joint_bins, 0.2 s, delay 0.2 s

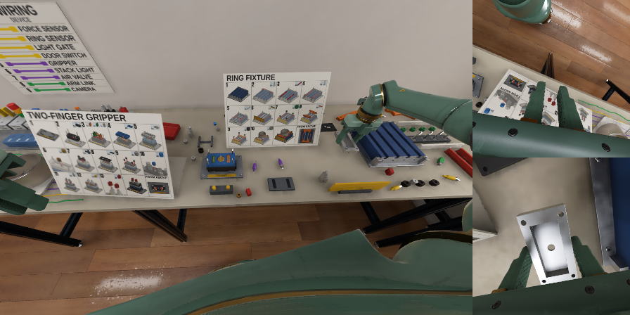R joints 79 69 -91 62 -112 85 -16, 457 -587 62, 0 -1 -100, -27 -96 1, 56. L joints 126 74 -99 137 152 -121 104, 306 293 294, 0 0 -100, 1 100 0, 19. Torso joints 371. Base. Camera 127 -19 549, 59 -15 -80, -25 -97 0

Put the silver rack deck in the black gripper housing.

138 131 128 155 118 142 117 106 128 128 128 128 128 128 128 44 128 128 128 128
